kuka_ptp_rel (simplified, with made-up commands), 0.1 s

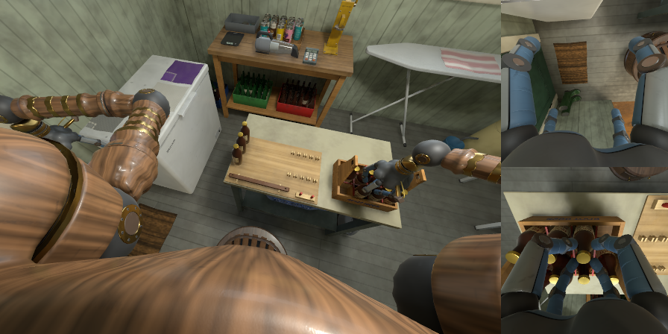R joints 81 98 -123 122 77 -57 2, 476 -479 166, 2 -1 -100, 76 66 1, 42, tips 0 -31 178, 31 0 179, 0 30 178, -31 0 179. L joints 19 69 85 97 -70 -97 13, 334 810 237, -1 0 -100, 61 -80 0, 195, tips 0 110 179, 110 0 179, 0 -110 179, -110 0 179. Torso joints 458. Base. Camera 99 12 883, 45 9 -89, 19 -98 0

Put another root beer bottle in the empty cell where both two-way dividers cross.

R: PTP_REL {A1 0.25, A2 0.58, A3 0.63, A4 0.54, A5 0.64, A6 -0.30, A7 -0.05}
